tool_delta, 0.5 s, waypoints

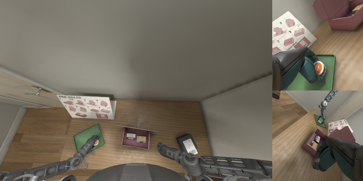R 204 776 -155, 10 99 12, -98 8 18, 25, tips 15 27 124, 20 67 125, 4 67 125, -13 68 122. L -361 924 -138, 1 100 2, -39 2 -92, 45, tips 15 -17 124, 21 -77 125, 3 -77 125, -12 -71 121. Base. Head 0 69. Camera 950, 0 93 36, 100 0 0

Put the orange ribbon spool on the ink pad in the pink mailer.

R500500500500500500501t500500500i500499499m500500500r500500500 L546471417499500496485t501481496i499513498m500508498r500500500 B500500500 E500500
